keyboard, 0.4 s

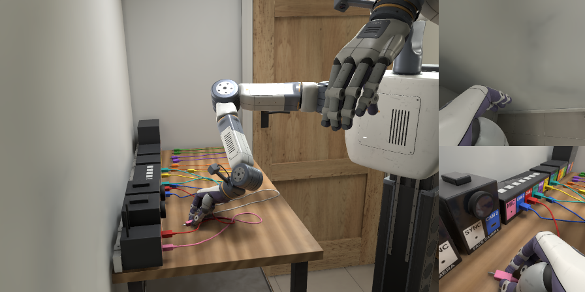R -94 537 1005, -52 80 -29, -48 0 88, 2, tips 17 33 124, 16 55 125, 6 44 72, -10 40 64, -22 40 58. L 199 118 546, 0 100 0, 77 0 64, 96, tips 15 12 123, 21 -106 124, 4 -106 125, -13 -107 122, -28 -104 102. Base. Camera 551, -1 29 96, 100 2 0

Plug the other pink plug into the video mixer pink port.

R> a2 r36 w11 e3 x2 thumb 0 -8 4 index -1 7 4 middle 0 0 -4 ring 0 0 -4 little 1 1 -3
